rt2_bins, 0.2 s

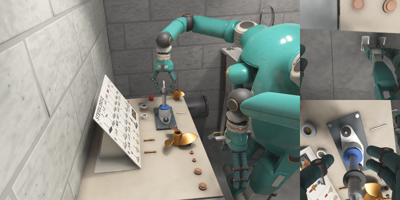R 436 -198 959, 2 1 -100, -97 25 -1, 48, tips 0 -33 146, 12 32 147, -12 32 147. L 276 308 907, 0 0 -100, 0 -100 0, 126, tips 0 75 145, 12 -74 147, -12 -74 147. Base. Camera 535 842 1453, -2 -88 -47, -100 5 -5

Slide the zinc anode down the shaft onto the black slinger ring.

0 136 103 116 137 125 111 155 128 128 128 128 128 128 128 128 128 128 128 128 128 128 128 0 128 128 128 128 128 128 128 128 128 128 128 128
